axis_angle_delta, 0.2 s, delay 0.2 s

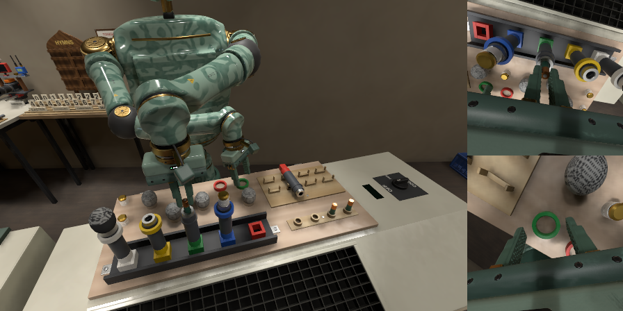R 361 158 35, 15 14 -98, 71 -71 0, 63. L 567 -25 186, 1 0 -100, 0 -100 0, 13. Base. Camera 902 18 523, -80 17 -58, 23 97 -4

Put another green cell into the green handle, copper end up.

right position: 0.0 0.0 0.0
left position: 0.0 0.1 -1.0; rotation: -0.78 0.04 0.63 0.1; gripper: 0.0
base: 0.0 0.0 0.0
